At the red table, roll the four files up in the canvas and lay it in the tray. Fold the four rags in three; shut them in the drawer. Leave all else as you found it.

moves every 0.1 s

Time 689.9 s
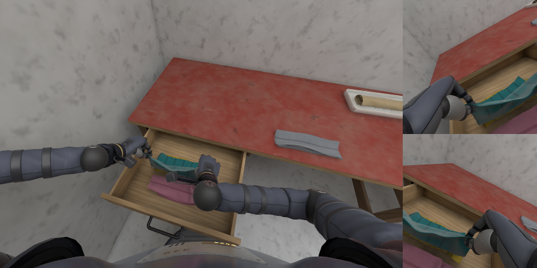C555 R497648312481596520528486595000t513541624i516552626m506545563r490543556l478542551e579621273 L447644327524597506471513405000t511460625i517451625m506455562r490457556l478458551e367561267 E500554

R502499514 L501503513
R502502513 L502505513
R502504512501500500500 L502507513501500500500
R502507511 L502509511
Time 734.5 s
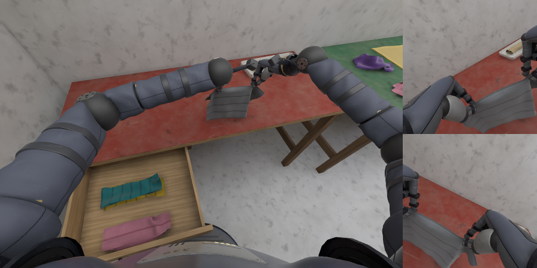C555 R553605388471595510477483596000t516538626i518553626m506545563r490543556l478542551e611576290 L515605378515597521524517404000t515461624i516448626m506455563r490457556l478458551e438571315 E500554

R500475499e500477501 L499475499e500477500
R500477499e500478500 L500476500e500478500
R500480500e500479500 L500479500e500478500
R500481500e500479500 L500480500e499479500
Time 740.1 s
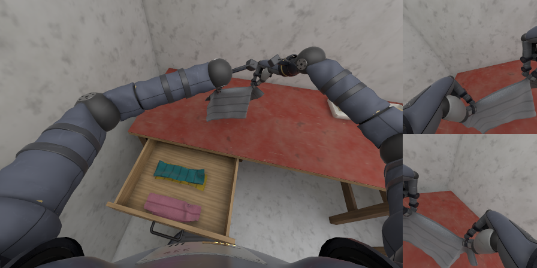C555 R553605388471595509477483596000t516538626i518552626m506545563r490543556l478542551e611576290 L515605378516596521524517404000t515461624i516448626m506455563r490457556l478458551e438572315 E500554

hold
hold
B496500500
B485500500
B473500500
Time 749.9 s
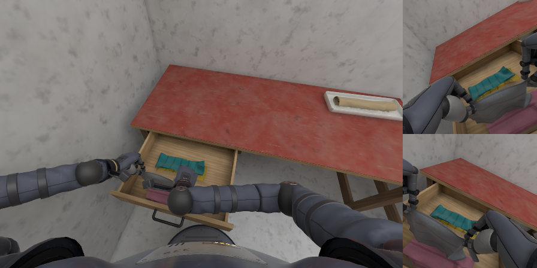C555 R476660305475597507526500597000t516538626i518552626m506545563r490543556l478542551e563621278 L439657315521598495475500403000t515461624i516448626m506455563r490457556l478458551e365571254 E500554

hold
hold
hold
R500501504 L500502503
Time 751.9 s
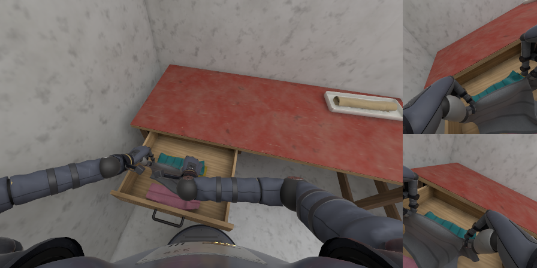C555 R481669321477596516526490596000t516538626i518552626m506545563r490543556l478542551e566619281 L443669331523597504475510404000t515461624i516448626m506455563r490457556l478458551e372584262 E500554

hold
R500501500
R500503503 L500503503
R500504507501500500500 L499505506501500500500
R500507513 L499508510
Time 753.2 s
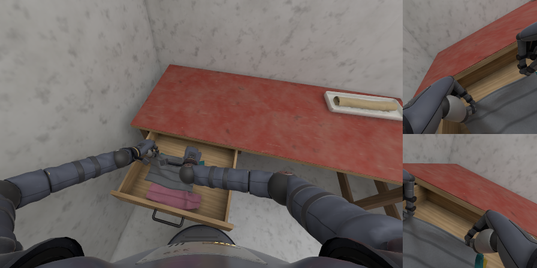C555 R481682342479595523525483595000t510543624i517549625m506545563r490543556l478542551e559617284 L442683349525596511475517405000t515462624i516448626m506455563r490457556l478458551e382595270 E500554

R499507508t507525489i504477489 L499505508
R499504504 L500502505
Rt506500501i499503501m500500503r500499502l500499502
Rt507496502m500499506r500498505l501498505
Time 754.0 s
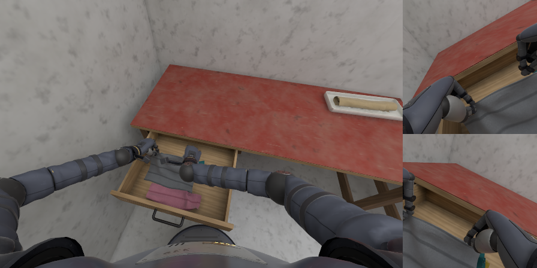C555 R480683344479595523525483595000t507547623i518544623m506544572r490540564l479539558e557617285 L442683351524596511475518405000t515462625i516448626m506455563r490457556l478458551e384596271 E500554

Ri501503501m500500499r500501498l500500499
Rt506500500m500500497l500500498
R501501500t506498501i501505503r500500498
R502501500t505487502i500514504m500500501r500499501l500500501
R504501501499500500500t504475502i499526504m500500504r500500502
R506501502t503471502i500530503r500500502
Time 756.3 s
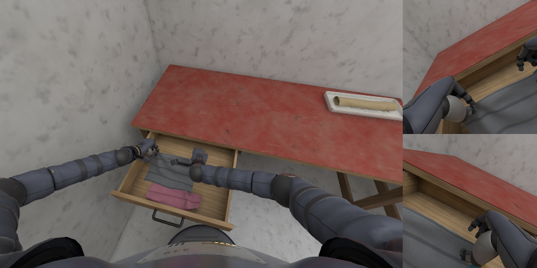C555 R488693345479596519525486596026t515518624i516575626m506544574r490541566l479539560e561618283 L442683351524596511475518405000t515462625i517448626m506455563r490457556l478458551e384596271 E500554

R499512499
hold
hold
R500501500
hold
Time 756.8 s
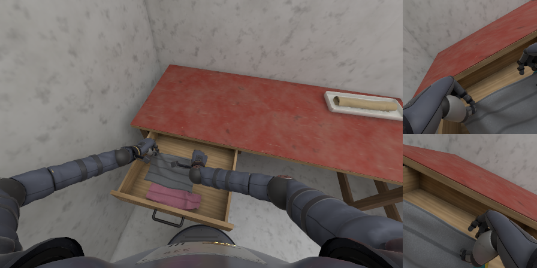C555 R488696345479596520525486596026t515518624i516575626m506544574r490541566l479539560e559619282 L442683351524596511475518405000t515462625i517448626m506455563r490457556l478458551e383596271 E500554

Rt500503501i499495500
Rt500504501i499494500
Rt500504500i499494499
Rt500505500i500493500
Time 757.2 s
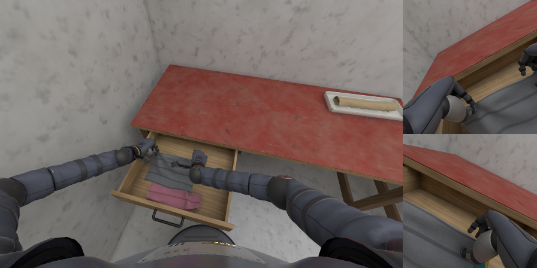C555 R488696345479596520525486596019t515522625i515570625m506543574r490541566l479539560e559619282 L442683351524596511475518405000t515462625i517448626m506455563r490457556l478458551e384596271 E500554

Rt500505500i500494500
Rt500504500i500495500
Rt500505500i501493500
Rt500505500i501494500
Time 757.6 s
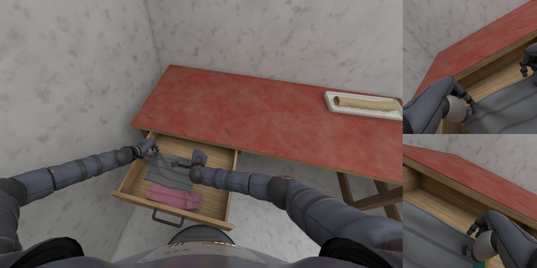C555 R488696345479596520525486596010t515528625i515562626m506544574r490541566l479539560e559619282 L442683351524596511475518405000t515462625i517448626m506455563r490457556l478458551e384596271 E500554

Rt500505500i501494500
Rt500505500i500494500
Rt500505500i500494500
Rt500505500i501494500
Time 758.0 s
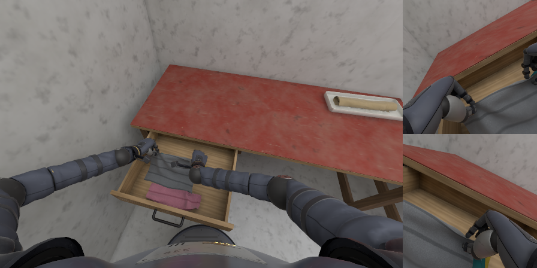C555 R488696345479596520525486596001t515534625i516555626m506544574r490541566l479539560e559619282 L442683351524596511475518405000t515462625i517448626m506455563r490457556l478458551e384596271 E500554

Rt500506500i501493499
Rt500506499i501493498
Rt500506499
Rt500507499
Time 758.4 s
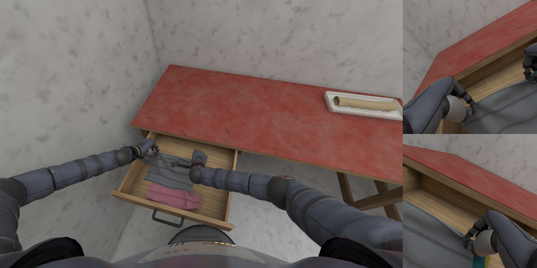C555 R488696345479596520525486596000t515537625i516553626m506544574r490541566l479539560e559619282 L442683351524596511475518405000t515462625i517448626m506455563r490457556l478458551e384596271 E500554

Rt500506498i501494498
Rt501515495i503484494m500500497r500500498l500500498
Rt503523490i505475489r500500497
Rt503526489i505473487m500500497l501500497
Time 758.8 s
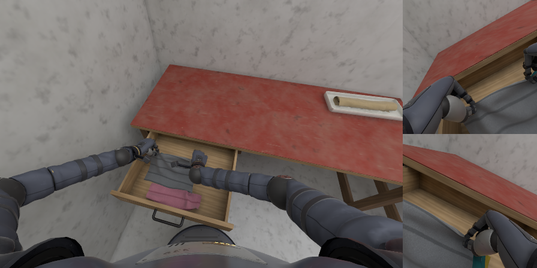C555 R488696345479596520525486596000t516538625i517552626m506544572r490541564l479539558e559619282 L442683351524596511475518405000t515462625i517448626m506455563r490457556l478458551e384596271 E500554

Rm500500497r500500497
Rm500500497r500500497l501500497
Rm500500497
Rm500500497r500500497l500500498
Rm500500497l500500498
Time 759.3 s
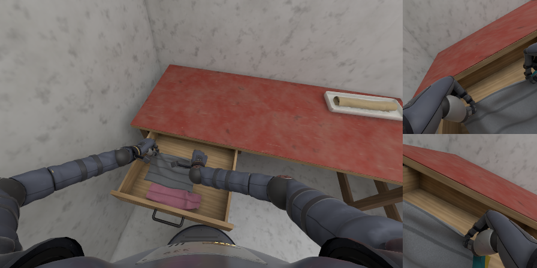C555 R488696345479596520525486596000t515538625i517552626m506544567r491540560l479539554e559619282 L442683351524596511475518405000t515462625i517448626m506455563r490457556l478458551e384596271 E500554

Rm500500497r499500497l500500498
Rm500500497l500501498
R500500499r500501498
R499497498m500501498l500501499e502498503
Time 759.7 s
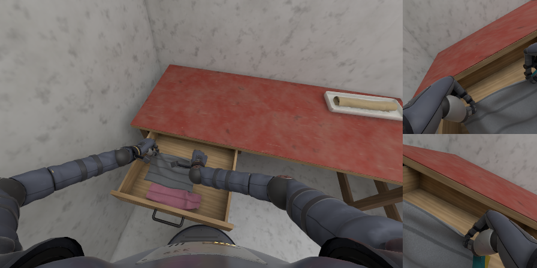C555 R488696344479596520525486596000t515538625i517552626m506544564r490541557l479540552e559619282 L442683351524596511475518405000t515462625i517448626m506455563r490457556l478458551e384596271 E500554

R499494497501500500500l500501499e503498503 L500500499
R498488495502500500500r499501499e506498501
R497483493502500499500l500501499e507499501 L499499499
R496478490502500499500r499501499e509499501 L499496497
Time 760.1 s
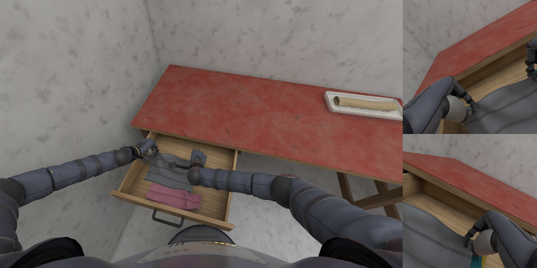C555 R487690342479595522525483595000t515538625i517552626m506545563r490542556l478542551e561618283 L442682351524596511475518405000t515462625i517448626m506455563r490457556l478458551e383595271 E500554

R496476488r500502499e510498501 L499494496
R497478489 L499492495
R497482490r500501500 L499492495
R498487492 L499493496
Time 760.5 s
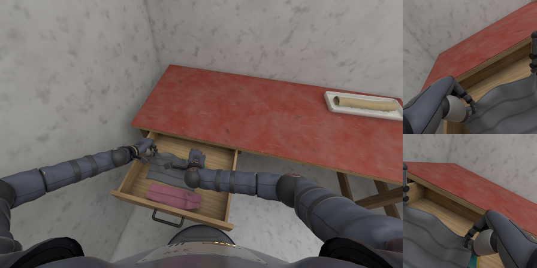C555 R485680337479595523525483595000t515538625i517552626m506545563r490543556l478542551e565618283 L441679349524596511475518405000t515462625i517448626m506455563r490457556l478458551e381593270 E500554

R499492495 L500495497
R500497498
hold
hold
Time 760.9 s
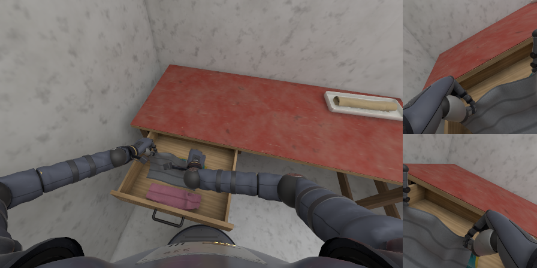C555 R485679336479595523525483595000t515538625i517552626m506545563r490543556l478542551e565617283 L441678348524596511475518405000t515462625i517448626m506455563r490457556l478458551e380592269 E500554

hold
hold
hold
hold
hold
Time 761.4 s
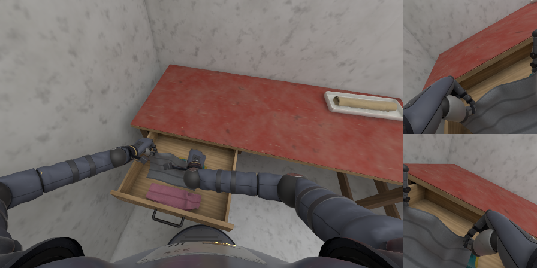C555 R485679336479595523525483595000t515538625i517552626m506545563r490543556l478542551e565617283 L441678348524596511475518405000t515462625i517448626m506455563r490457556l478458551e380592269 E500554

R499503498 L499503498
R499505495 L498506495
R499508490 L496509490
R499511487 L495511487
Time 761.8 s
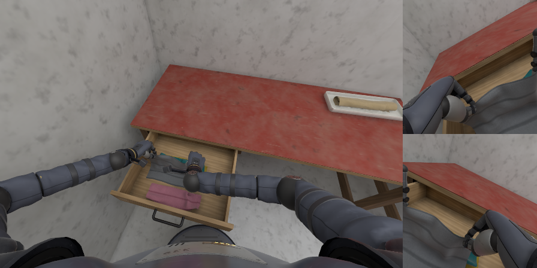C555 R485681333479595523525483595000t515538625i517552626m506545563r490543556l478542551e565618281 L440680345524596511475518405000t515462625i517448626m506455563r490457556l478458551e379593267 E500554

R497513482 L494512482
R496512479e497505492 L493513480499499500500
R496511480499500500500 L494511480
R496510484 L496509483499500500500
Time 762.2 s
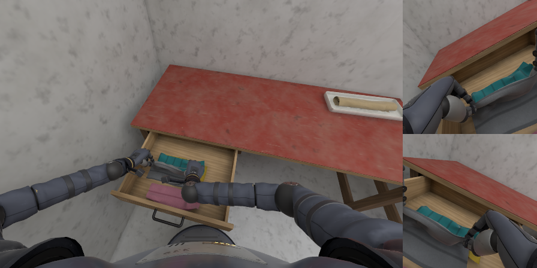C555 R483686325479595522525484595000t515538625i517552626m506545563r490543556l478542551e564621278 L438685337524596510476517404000t515462625i517448626m506455563r490457556l478458551e378596260 E500554

R497508488 L497507488
R498505491499500501500 L498505493
L499504496
R500501499
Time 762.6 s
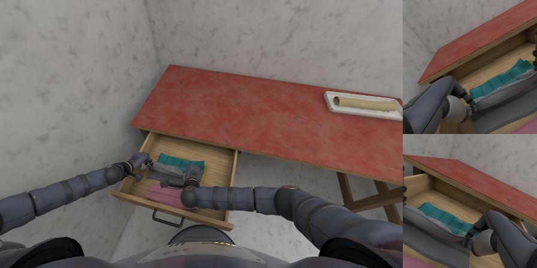C555 R483688322479595521525485595000t515538625i517552626m506545563r490543556l478542551e563622276 L437687334524596510475516404000t515462625i517448626m506455563r490457556l478458551e378597256 E500554

L500501500
hold
hold
R499503497 L499502497499500500500
R498505493 L498505493
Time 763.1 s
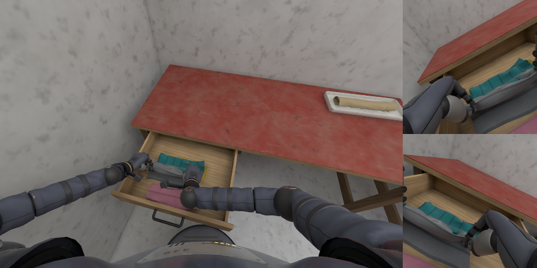C555 R482688321478595521525485596000t515538625i517552626m506545563r490543556l478542551e563623275 L436687333524597509475515404000t515462625i517448626m506455563r490457556l478458551e378597256 E500554

R497508488499500500500 L497508489499500501500
R497511486498500500500 L496511485499500501500
R497513486 L496513485498500500500
R497514487499500500500e495503495 L497514487
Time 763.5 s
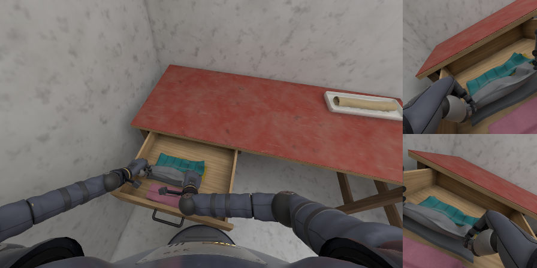C555 R481693315479596519525486596000t515538625i517552626m506545563r490543556l478542551e561624272 L435692327524597507475513404000t515462625i517448626m506455563r490457556l478458551e378599253 E500554

R497512490 L498512491499500501500
R499509494499500501500 L499509494
R500505497 L499504498
L500502498
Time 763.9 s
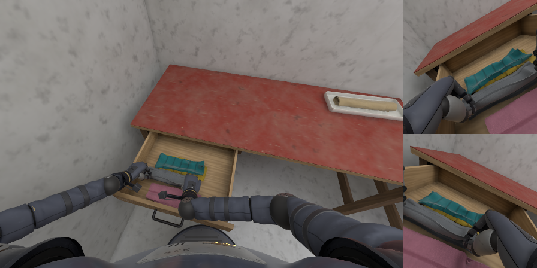C555 R480696313478596518526488596000t515538625i517552626m506545563r490543556l478542551e560625271 L434695325523597507475512404000t515462625i517448626m506455563r490457556l478458551e379600251 E500554

hold
R500501500
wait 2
R500497500 L501497501
R500492500499500500500 L501492501499500500500e494490507
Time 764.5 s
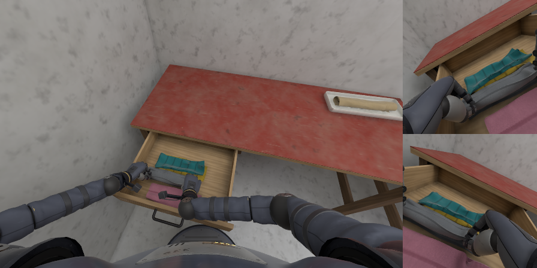C555 R480695313478596518525488596000t515538625i517552626m506545563r490543556l478542551e560625271 L434694325523597507475512404000t515462625i517448626m506455563r490457556l478458551e378600250 E500554

R501486501 L500485501e491484509
R501481502499500500500 L500479502499500500500
R501474502498500500500 L502473502498500500500
R503468501498500500500e512494510 L502468501497500501500
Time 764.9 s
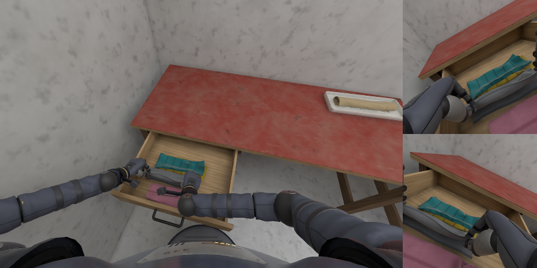C555 R481686313478596516526490596000t515538625i517552626m506545563r490543556l478542551e563624273 L435685325523597505475510404000t515462625i517448626m506455563r490457556l478458551e374592254 E500554

R505461500497500501500e514492512 L504461500497500501500t502486495i503514494
R506456499496500501500e514492511 L506456498496500501500
R508455494496500501500e513493508 L507455493496501501500t502484494i503517493
R509458488496500501500e512494506 L508457488496501501500t501482494i502520492
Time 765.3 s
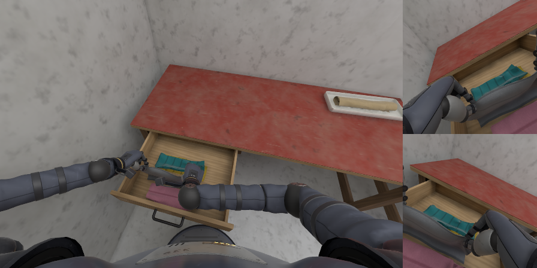C555 R483667312476596511526495597000t515538625i517552626m506545563r490543556l478542551e569620277 L437666324521598500475505403000t516461624i519448626m506455562r490457556l478458551e368578257 E500554

R509467481497500501500 L509466481496500501500t500485495i501518493
R509477477497500500500 L509476477496500500500t502482494i504520492
R507487476 L507487477t502479492i504522491
R505495479499500500500 L505495479t502481493i503520492
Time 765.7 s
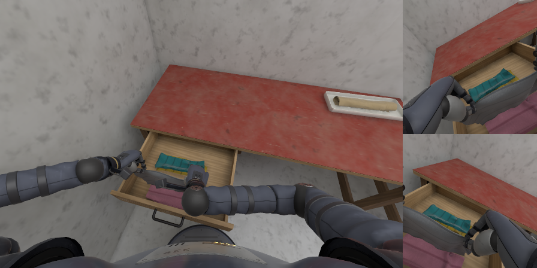C555 R487656303475597507526499597000t515538625i517552626m506545563r490543556l478542551e572620276 L440654315520598495475500403000t515461625i517449626m506455562r490457556l478458551e365571254 E500554

R504500484 L505499484t501487496i502514495
R502501489e502500498 L503500489t501486496
R501501494e501499501
hold
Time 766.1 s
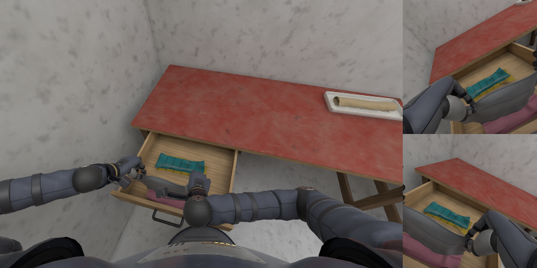C555 R488655298475597507526500597000t515538625i517552626m506545563r490543556l478542551e573621275 L442654310521598495475500403000t515461625i516448626m506455562r490457556l478458551e364570251 E500554

L500502500
hold
hold
hold
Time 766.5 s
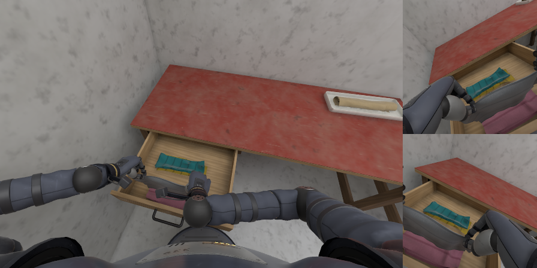C555 R488655298475597507526500597000t515538625i517552626m506545563r490543556l478542551e573621275 L442654310521598495475500403000t515461625i516448626m506455562r490457556l478458551e364570251 E500554

hold
hold
hold
R500505501 L501504501
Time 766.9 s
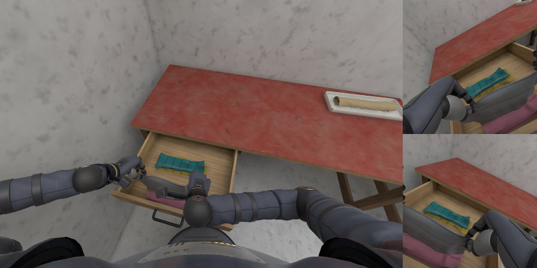C555 R488655298475597507526500597000t515538625i517552626m506545563r490543556l478542551e573621275 L442654310521598495475500403000t515461625i516448626m506455562r490457556l478458551e364570251 E500554

R501509502 L501507502
R502515505 L501512505
R502519508 L502516509
R503521516 L503519516
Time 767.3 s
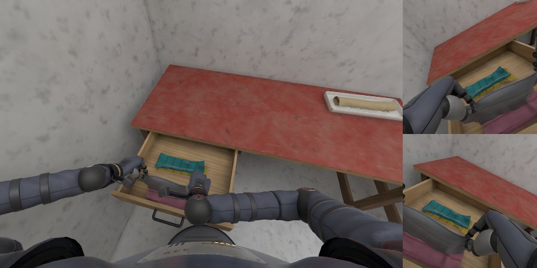C555 R488661300475597507525500597000t515538625i517552626m506545563r490543556l478542551e575621274 L442659312521598495475500403000t515461625i516448626m506455562r490457556l478458551e366574253 E500554

R505523523501500500500 L504521523501500500500
R507525528502500500500e506495507 L506525528503500500500
R507527530504500500500e504495507 L507527530504500500500
R507527528504500499500 L507527527504500499500t502485495i503516494
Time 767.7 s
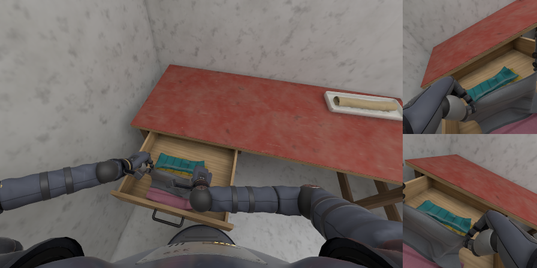C555 R491672311476596510525497597000t515538625i517552626m506545563r490543556l478542551e577620276 L445669323521598498474503403000t515461625i516448626m506455562r490457556l478458551e371583260 E500554

R506525523503500499500 L506525523504499499500t502483494i504519493
R505521518503500500500 L504522518t502480492i504521491
R504517514503500500500 L504518514502500500500t502478491i504523490e511512509
R503513510 L503513510t502480492i504521491e508508507
